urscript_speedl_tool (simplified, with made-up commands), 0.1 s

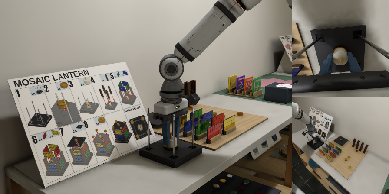R 70 370 935, -1 100 1, -68 0 -74, 36. Camera 423, -1 24 97, 100 2 0

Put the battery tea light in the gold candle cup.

speedl(in_tool([0.000, 0.001, 0.022, 0.00, 0.00, 0.00]), a=5)
rq_move(198)
